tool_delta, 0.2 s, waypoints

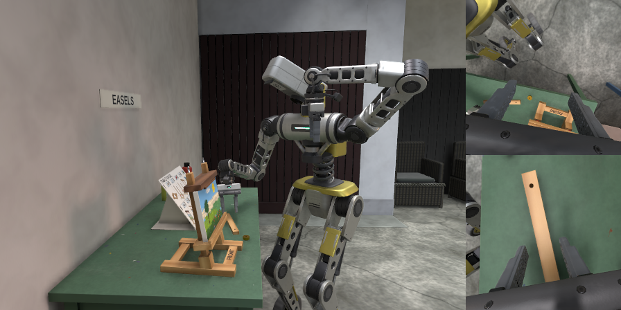R -20 454 1356, 7 94 -33, -98 0 -19, 48. L 289 95 1089, 5 99 9, -10 9 -99, 78. Base. Camera 1198, 0 14 99, 100 1 0

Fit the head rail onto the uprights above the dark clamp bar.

R500500502 B500500500
